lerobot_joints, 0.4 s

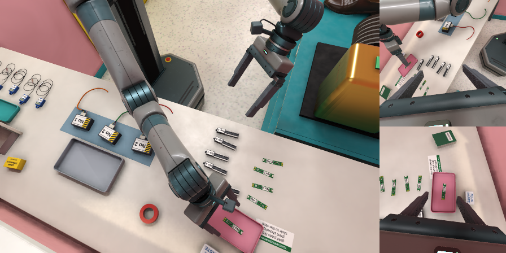R joints 45 24 18 65 13 -89 162, 767 -591 73, 45 -6 -89, -13 -99 0, 93. L joints 75 -14 -59 46 -95 85 -83, 648 -269 200, -22 -53 -82, -72 65 -22, 128. Torso joints 697. Camera 738 -625 787, -28 30 -91, 86 51 -9
{"right_j1.pos": 44.7, "right_j2.pos": 24.0, "right_j3.pos": 17.7, "right_j4.pos": 65.0, "right_j5.pos": 13.1, "right_j6.pos": -88.7, "right_j7.pos": 161.6, "right_grip.pos": 72, "left_j1.pos": 74.8, "left_j2.pos": -13.5, "left_j3.pos": -58.9, "left_j4.pos": 45.8, "left_j5.pos": -95.2, "left_j6.pos": 84.8, "left_j7.pos": -82.9, "left_grip.pos": 100, "t1.pos": 697.3}

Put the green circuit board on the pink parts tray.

{"right_j1.pos": 44.4, "right_j2.pos": 21.5, "right_j3.pos": 23.0, "right_j4.pos": 73.9, "right_j5.pos": 9.0, "right_j6.pos": -97.2, "right_j7.pos": 159.1, "right_grip.pos": 100, "left_j1.pos": 74.8, "left_j2.pos": -13.6, "left_j3.pos": -58.9, "left_j4.pos": 45.7, "left_j5.pos": -95.2, "left_j6.pos": 84.8, "left_j7.pos": -82.9, "left_grip.pos": 100, "t1.pos": 697.2}
